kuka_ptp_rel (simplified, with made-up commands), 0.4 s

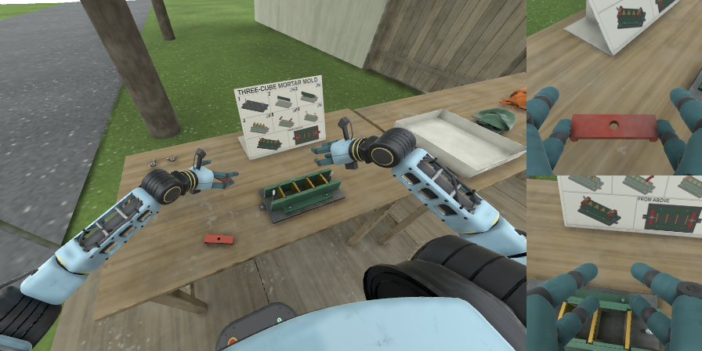R joints -30 58 36 133 58 -60 105, 471 -371 176, 76 11 -64, 14 -99 0, 30, tips 19 -23 131, 19 23 132, -19 23 131, -19 -23 131. L joints 50 29 -63 97 47 -43 101, 574 -37 105, 53 -63 -56, -77 -64 -1, 103, tips 19 60 131, 19 -60 131, -19 -51 133, -19 50 133. Torso joints 704. Base. Camera 125 -29 562, 62 -24 -75, -36 -93 0

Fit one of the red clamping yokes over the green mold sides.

R: PTP_REL {A1 -0.05, A2 -0.05, A3 -0.08, A4 -0.01, A5 -0.09, A6 0.09, A7 -0.02}
R: GRIP(29.9)
L: PTP_REL {A1 5.10, A2 -7.21, A3 -4.01, A4 -2.87, A5 17.10, A6 -2.12, A7 -18.05}
L: GRIP(103.3)
